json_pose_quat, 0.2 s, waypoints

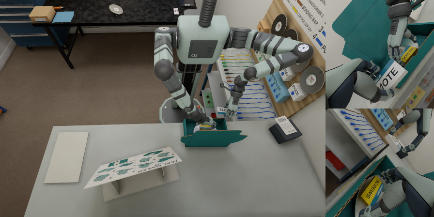R 445 46 914, 0 0 -100, -1 100 0, 81, tips 13 -11 102, 17 89 104, 3 93 105, -10 87 102. L 391 164 984, -1 -10 -99, -99 13 -1, 42, tips 14 -11 104, 17 -66 105, 4 -66 105, -10 -66 102. Base. Camera 886 -222 1874, -50 0 -86, 0 100 0
{"right": {"position": [0.445, 0.046, 0.914], "rotation": [0.000, -0.005, 1.000, -0.001], "gripper": 0.081, "thumb": [0.013, -0.011, 0.102], "index": [0.017, 0.089, 0.104], "middle": [0.003, 0.093, 0.105], "ring": [-0.010, 0.087, 0.102]}, "left": {"position": [0.391, 0.164, 0.984], "rotation": [0.036, 0.658, -0.752, 0.037], "gripper": 0.042, "thumb": [0.014, -0.011, 0.104], "index": [0.017, -0.066, 0.105], "middle": [0.004, -0.066, 0.105], "ring": [-0.010, -0.066, 0.102]}, "base": [0.000, 0.000, 0.000]}

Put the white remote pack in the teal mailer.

{"right": {"position": [0.445, 0.045, 0.955], "rotation": [0.000, -0.001, 1.000, -0.001], "thumb": [0.014, -0.008, 0.104], "index": [0.017, 0.088, 0.105], "middle": [0.003, 0.088, 0.105]}, "left": {"gripper": 0.028, "thumb": [0.014, -0.033, 0.099], "index": [0.017, -0.052, 0.102], "middle": [0.003, -0.059, 0.104], "ring": [-0.010, -0.063, 0.101]}}
